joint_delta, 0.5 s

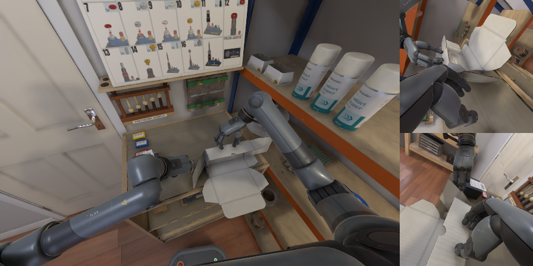R joints 24 38 -12 107 80 -99 -44, 500 -179 161, -12 -2 -99, 4 100 -2, 40, tips 17 18 124, 26 75 124, 6 75 125, -13 40 67. L joints 16 48 -54 138 21 -62 -8, 422 34 122, 40 10 -91, -24 97 1, 40, tips 17 -18 124, 26 -75 125, 6 -75 124, -13 -40 67. Torso joints 779. Base. Head -7 47. Camera 127 -9 654, 68 -8 -73, -12 -99 0

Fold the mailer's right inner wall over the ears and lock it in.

R500498495490496503495506t500498500m500507503r500500500 L541448386452417603381500t500500500i500500500r500500499
